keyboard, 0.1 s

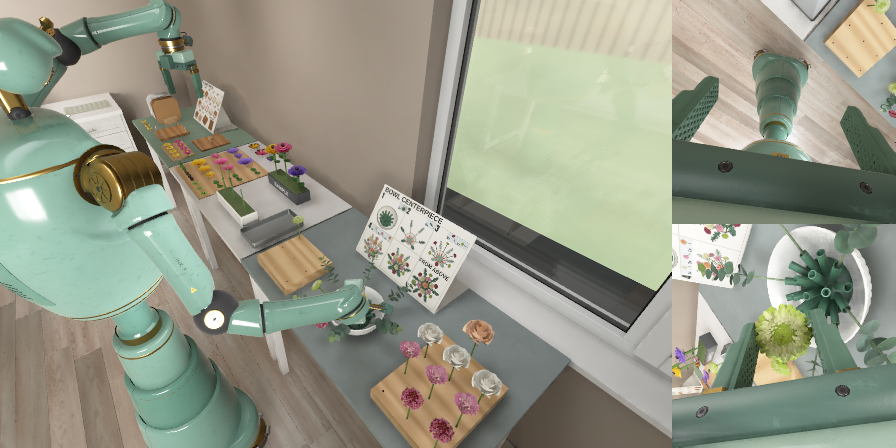R 41 782 665, 15 72 68, 2 68 -73, 46. L -491 323 1137, 0 100 0, 90 0 -44, 110. Base. Camera 1816, -2 61 79, 100 3 0

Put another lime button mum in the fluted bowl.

R> d3 f9 s20 i1 e2 j2 x10
